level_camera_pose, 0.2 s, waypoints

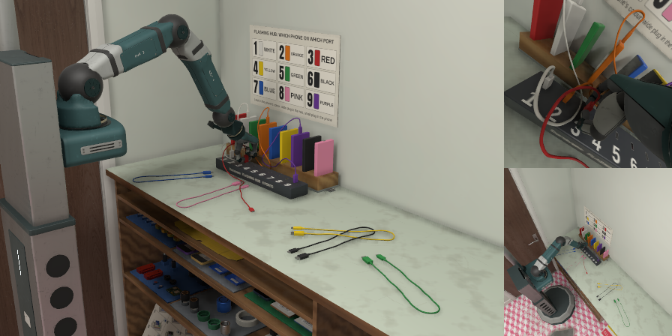R -27 686 2124, -4 99 14, 79 -6 61, 4, tips 18 33 106, 19 59 108, 6 45 63. Base. Camera 732, 0 32 95, 100 1 0
R493671781496599514579494561004t500500500i500500500m500500500 B500500500

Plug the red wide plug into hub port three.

R493673781495599514579495562000t501518491i502484491
